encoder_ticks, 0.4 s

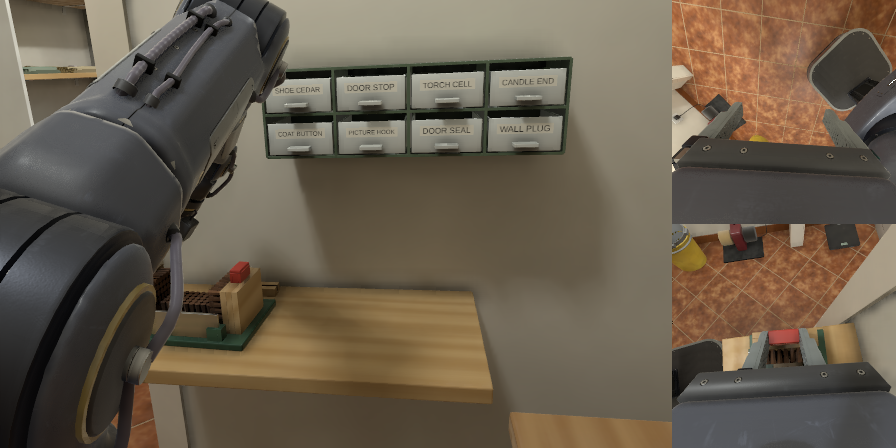R joints 1 66 12 57 8 50 -82, 660 -19 109, 12 61 -79, 98 -20 0, 39. L joints -15 -2 -10 122 -25 59 146, 339 249 252, 9 1 -100, -77 -63 -8, 110. Torso joints 527. Camera -137 -355 395, 96 2 -29, 1 -100 -4
2064,2802,2184,2692,2141,2615,1117,39,1880,2025,1932,3436,1759,2718,3707,110,527

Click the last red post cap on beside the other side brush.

2068,2814,2185,2689,2140,2607,1111,25,1880,2025,1932,3436,1759,2718,3707,110,527
